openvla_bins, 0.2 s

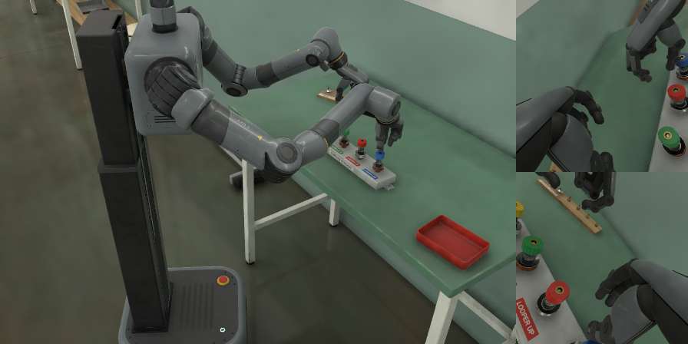R 378 -81 1571, 1 81 58, 52 -50 69, 32, tips 17 27 123, 26 75 124, 6 75 124, -13 40 66. L 307 -220 1675, 1 82 57, -99 -7 12, 24, tips 17 -18 108, 26 -74 109, 6 -44 75, -13 -40 67. Base. Camera 946, -1 -81 -58

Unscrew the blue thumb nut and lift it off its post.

120 131 125 128 128 128 97 128 126 128 128 128 128 128 128 128 128 128 128 128 128 128 128 128 128 64 128 128 128 128 128 128 128 128 128 128 128 128 128 128 128
